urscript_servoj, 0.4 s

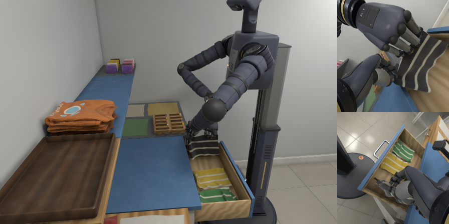R joints 62 14 -125 118 33 -55 34, 204 10 854, 2 -30 -95, -3 95 -30, 0, tips 16 43 122, 22 58 125, 4 58 124, -13 55 122, -27 55 109. L joints 59 39 -118 106 39 -2 -19, 327 19 853, 28 -31 -91, 30 93 -22, 0, tips 16 -42 123, 22 -56 126, 4 -54 125, -13 -49 122, -27 -51 109. Torso joints 844. Base. Camera 468 1232 1556, 0 -91 -41, -100 1 -2
servoj([1.0872, 0.2433, -2.1754, 2.0528, 0.5689, -0.9554, 0.5860]) # right
rq_move(255) # right
set_thumb([0.016, 0.043, 0.122]) # right
set_index([0.022, 0.058, 0.125]) # right
set_middle([0.004, 0.058, 0.124]) # right
set_ring([-0.013, 0.055, 0.122]) # right
set_little([-0.027, 0.055, 0.109]) # right
servoj([1.0218, 0.6875, -2.0665, 1.8500, 0.6742, -0.0419, -0.3301]) # left
rq_move(255) # left
set_thumb([0.016, -0.042, 0.123]) # left
set_index([0.022, -0.056, 0.126]) # left
set_middle([0.004, -0.054, 0.125]) # left
set_ring([-0.013, -0.049, 0.122]) # left
set_little([-0.027, -0.051, 0.109]) # left
set_torso([0.844])
set_base([0.000, 0.000, 0.0000])

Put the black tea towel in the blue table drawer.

servoj([1.0786, 0.2693, -2.1997, 2.0504, 0.5508, -0.9562, 0.5779]) # right
set_thumb([0.019, 0.067, 0.110]) # right
set_index([0.020, 0.042, 0.118]) # right
set_middle([0.005, 0.051, 0.121]) # right
set_ring([-0.013, 0.054, 0.122]) # right
servoj([0.9889, 0.6410, -2.0526, 1.7967, 0.6659, -0.0112, -0.3338]) # left
set_thumb([0.016, -0.055, 0.118]) # left
set_index([0.021, -0.046, 0.123]) # left
set_middle([0.004, -0.051, 0.124]) # left
set_ring([-0.013, -0.050, 0.122]) # left
set_base([0.000, 0.000, -0.0001])
